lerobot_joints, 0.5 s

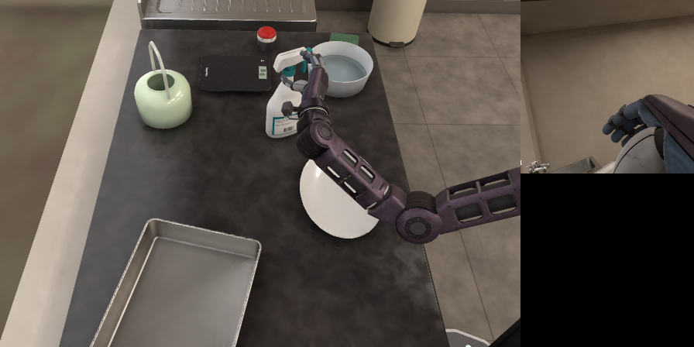R joints 51 -1 30 74 70 56 -60, 573 -488 307, 52 -83 -19, -66 -53 54, 55, tips 13 6 105, 18 73 106, 3 73 105, -10 73 102, -23 75 91. Torso joints 727. Camera 672 377 996, -2 -63 -78, -100 1 2
{"j1.pos": 50.7, "j2.pos": -0.9, "j3.pos": 30.0, "j4.pos": 74.0, "j5.pos": 70.4, "j6.pos": 55.6, "j7.pos": -60.0, "grip.pos": 68, "thumb_x.pos": 12.6, "thumb_y.pos": 5.6, "thumb_z.pos": 104.7, "index_x.pos": 17.7, "index_y.pos": 73.2, "index_z.pos": 105.7, "middle_x.pos": 3.4, "middle_y.pos": 73.0, "middle_z.pos": 105.3, "ring_x.pos": -10.5, "ring_y.pos": 73.4, "ring_z.pos": 102.2, "little_x.pos": -22.9, "little_y.pos": 74.8, "little_z.pos": 91.4, "t1.pos": 727.4}

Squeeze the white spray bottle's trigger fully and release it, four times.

{"j1.pos": 41.5, "j2.pos": 0.0, "j3.pos": 31.9, "j4.pos": 89.5, "j5.pos": 108.6, "j6.pos": 63.1, "j7.pos": -62.3, "grip.pos": 68, "thumb_x.pos": 12.8, "thumb_y.pos": 5.3, "thumb_z.pos": 104.6, "index_x.pos": 17.7, "index_y.pos": 73.3, "index_z.pos": 105.7, "middle_x.pos": 3.3, "middle_y.pos": 72.4, "middle_z.pos": 105.3, "ring_x.pos": -10.5, "ring_y.pos": 73.3, "ring_z.pos": 102.2, "little_x.pos": -22.7, "little_y.pos": 75.2, "little_z.pos": 91.8, "t1.pos": 726.0}
